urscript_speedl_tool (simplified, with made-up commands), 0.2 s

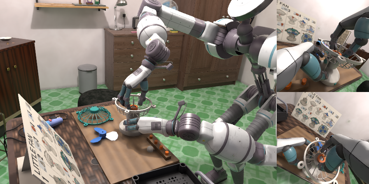R 7 471 938, -1 100 1, -87 0 -49, 44, tips 21 27 153, 34 90 155, 9 91 155. L 25 559 898, -41 55 73, 91 17 38, 58, tips 22 -23 153, 30 -112 155, 7 -90 155. Base. Camera 1338, 2 40 91, 100 -5 0

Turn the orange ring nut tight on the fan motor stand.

right: speedl(in_tool([-0.003, 0.001, 0.000, 0.02, 0.02, -1.43]), a=5)
right: rq_move(161)
right: set_thumb([0.000, 0.000, 0.000])
right: set_index([0.000, 0.000, 0.000])
right: set_middle([0.000, 0.000, 0.000])
left: speedl(in_tool([0.000, 0.000, 0.000, 0.00, 0.00, 0.00]), a=5)
left: rq_move(130)
left: set_thumb([0.000, 0.000, 0.000])
left: set_index([0.000, 0.000, 0.000])
left: set_middle([0.000, 0.000, 0.000])
set_base([0.000, 0.000, 0.00])
